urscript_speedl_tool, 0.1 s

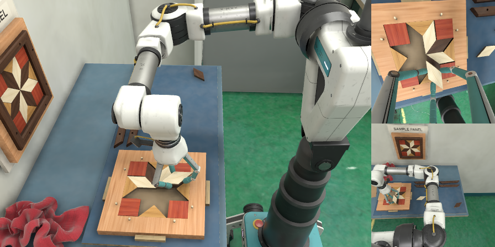R -42 733 537, 4 98 17, 67 -15 73, 39, tips 0 -24 199, 24 14 199, -22 13 199. Base. Camera 799, -1 70 72, 100 2 0

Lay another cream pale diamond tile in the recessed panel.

speedl(in_tool([-0.009, -0.032, -0.005, -0.03, -0.15, 0.73]), a=5)
rq_move(221)
set_thumb([0.000, 0.000, 0.000])
set_index([0.000, 0.000, 0.000])
set_middle([0.000, 0.000, 0.000])
set_base([0.000, 0.000, 0.00])
